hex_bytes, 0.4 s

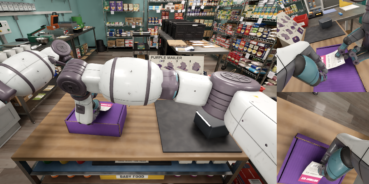R -190 398 487, 7 57 82, -32 79 -53, 0, tips 22 45 152, 26 61 154, 9 55 83. L -247 379 569, 1 95 -30, -99 -4 -15, 0, tips 21 -49 153, 30 -64 155, 6 -63 154. Base. Head 0 31. Camera 512, 0 52 85, 100 0 0

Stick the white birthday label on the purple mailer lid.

802804801800800800FFF8008008008008008008008008008DD52A99D7A38BA8BAFFF800800800800800800800800800800800800800800
